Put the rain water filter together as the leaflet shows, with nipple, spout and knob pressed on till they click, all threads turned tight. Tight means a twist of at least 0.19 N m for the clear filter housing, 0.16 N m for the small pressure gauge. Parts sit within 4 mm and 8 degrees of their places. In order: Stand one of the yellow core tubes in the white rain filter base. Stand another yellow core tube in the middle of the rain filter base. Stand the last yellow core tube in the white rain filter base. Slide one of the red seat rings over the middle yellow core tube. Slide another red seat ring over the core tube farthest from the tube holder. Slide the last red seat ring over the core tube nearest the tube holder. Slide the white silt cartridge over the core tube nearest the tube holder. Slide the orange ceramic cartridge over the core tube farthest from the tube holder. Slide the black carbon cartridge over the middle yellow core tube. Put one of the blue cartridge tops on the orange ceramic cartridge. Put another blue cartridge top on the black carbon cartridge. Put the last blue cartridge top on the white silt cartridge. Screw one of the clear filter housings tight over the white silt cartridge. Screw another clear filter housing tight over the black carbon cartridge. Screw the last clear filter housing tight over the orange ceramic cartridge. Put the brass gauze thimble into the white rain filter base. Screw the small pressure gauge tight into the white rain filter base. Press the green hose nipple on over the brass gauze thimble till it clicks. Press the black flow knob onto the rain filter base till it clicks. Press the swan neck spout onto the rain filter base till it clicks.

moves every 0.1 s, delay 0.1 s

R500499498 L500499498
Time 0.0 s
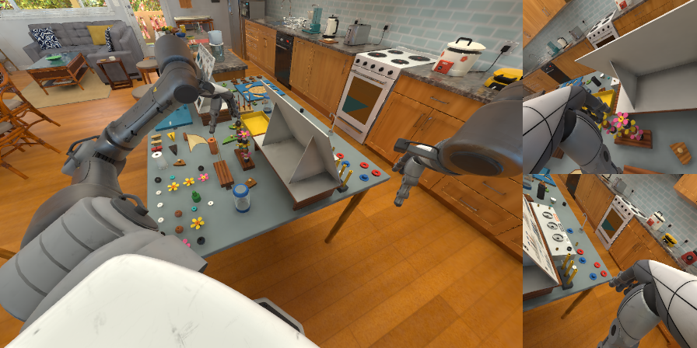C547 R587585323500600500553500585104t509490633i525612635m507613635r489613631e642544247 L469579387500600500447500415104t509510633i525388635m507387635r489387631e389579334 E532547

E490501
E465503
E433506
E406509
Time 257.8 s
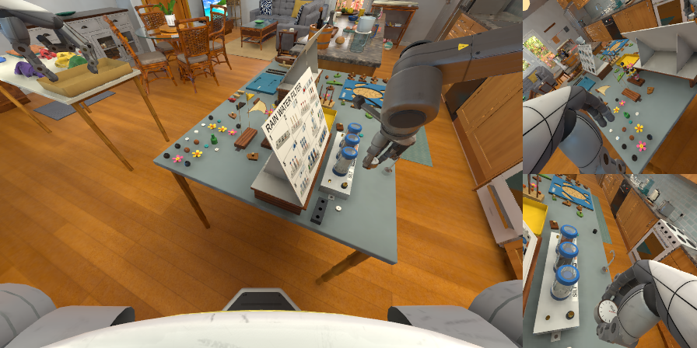C550 R580589340491600499586508550032t515526634i526574636m506575635r489547560e629496289 L387539365500600500430500429061t512488634i526410635m506410635r489457571e359507259 E500550

B536541444
B534538447
B532537450
B530535453
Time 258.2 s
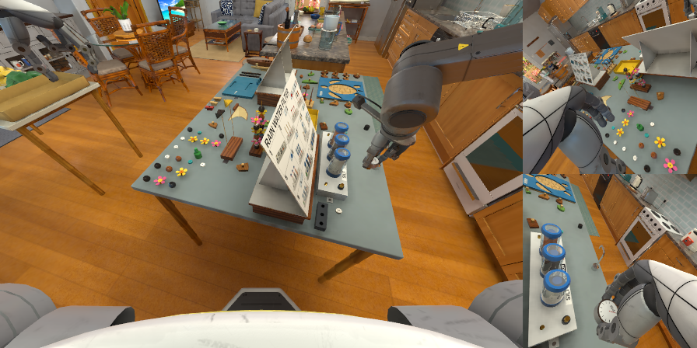C550 R580589340491600499586508550032t515526634i526574636m506575635r489547560e628496289 L387539365500600500430500429061t512488634i526410635m506410635r489457571e358507260 E500550

B528533456
B526530460
B524527464
B521525467
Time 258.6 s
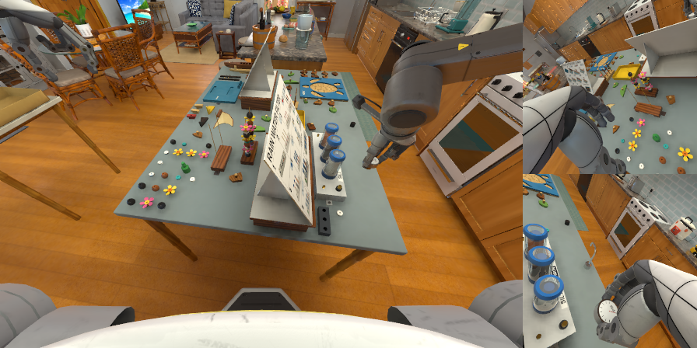C550 R579589340491600499586508550032t515526634i526574636m506575635r489547560e628496288 L387539365500600500430500429061t512488634i526410635m506410635r489457571e358507260 E500550

B518522470
B516519474
B514517478
B512514482
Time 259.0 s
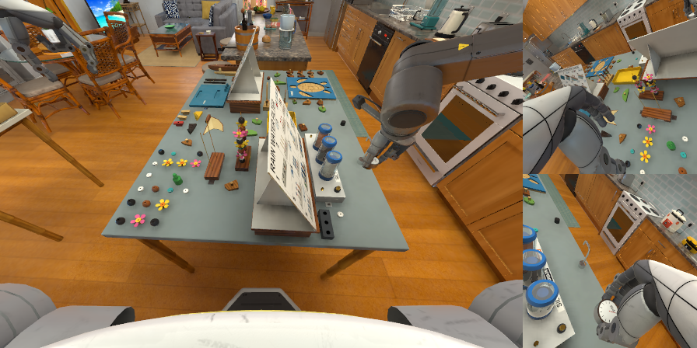C550 R579589339491600499586508550032t515526634i526574636m506575635r489547560e628496288 L387539364500600500430500429061t512488634i526410635m506410635r489457571e357507262 E500550

B509511485
B506508489
B504506493
hold
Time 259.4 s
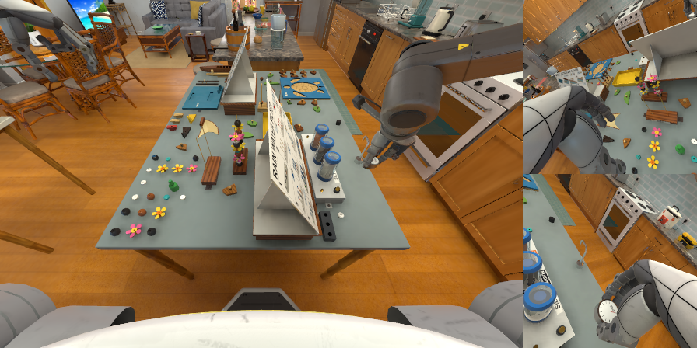C550 R579589339491600499586508550032t515526634i526574636m506575635r489547560e628496287 L387539364500600500430500429061t512488634i526410635m506410635r489457571e357507263 E500550

hold
hold
hold
hold
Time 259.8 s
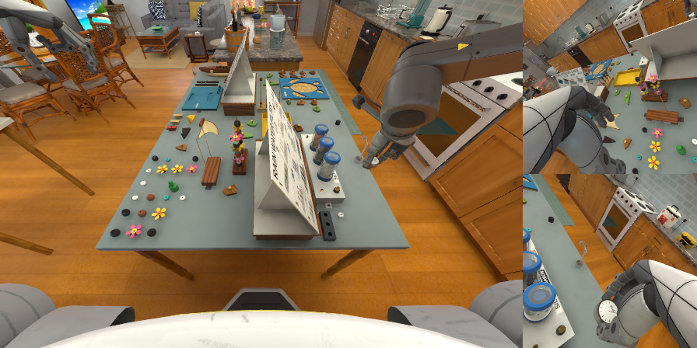C550 R579589340491600499586508550032t515526634i526574636m506575635r489547560e627496288 L387539365500600500430500429061t512488634i526410635m506410635r489457571e357507264 E500550

hold
hold
hold
R492498487
R482497476
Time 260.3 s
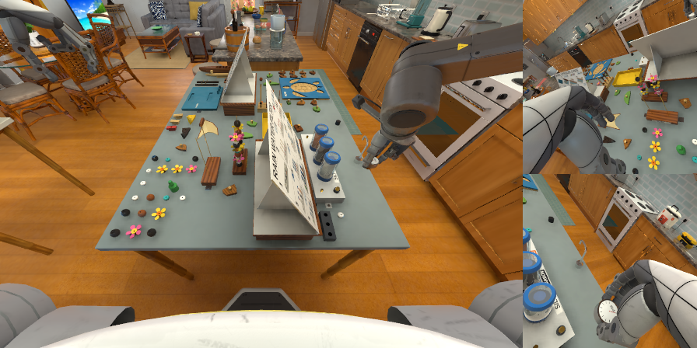C550 R579589340491600499586508550032t515526634i526574636m506575635r489547560e627496288 L387539365500600500430500429061t512488634i526410635m506410635r489457571e357507264 E500550

R472498468
R465502466
R461510472e462491536
R460518482e453497544
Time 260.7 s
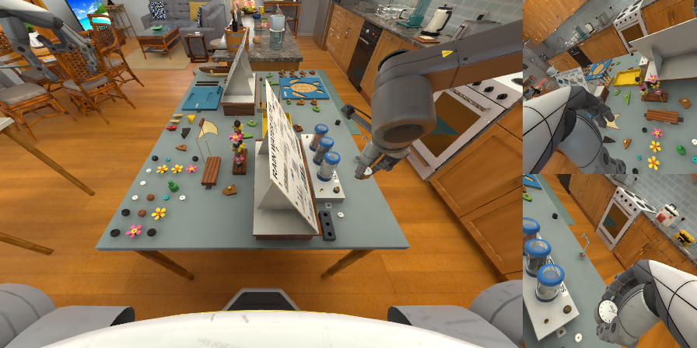C550 R568589328491600500586508550032t515526634i526574636m506575635r489547560e620493294 L387539365500600500430500429061t512488634i526410635m506410635r489457571e356507264 E500550

R467528499499501501500e456510544
R478536516499501501500e467521539
R491539527e480528531
R501538532e491528522
